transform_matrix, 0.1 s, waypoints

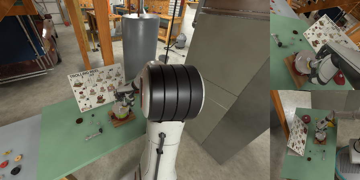R 537 -157 121, 3 1 -100, 92 39 3, 27, tips 23 33 155, 24 100 157, 9 62 105, -14 56 92, -30 56 84. Base. Camera 12 108 722, 64 -43 -63, -56 -83 0
matrix: -0.388 0.921 0.027 0.537 0.922 0.388 0.008 -0.157 -0.003 0.028 -1.000 0.121; gripper: 0.027; thumb: 0.023 0.033 0.155; index: 0.024 0.100 0.157; middle: 0.009 0.062 0.105; ring: -0.014 0.056 0.092; little: -0.030 0.056 0.084
base: 0.000 0.000 0.000

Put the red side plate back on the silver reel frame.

matrix: -0.396 0.918 0.026 0.536 0.918 0.395 0.010 -0.157 -0.002 0.028 -1.000 0.160; gripper: 0.026; middle: 0.009 0.061 0.105; ring: -0.014 0.057 0.093
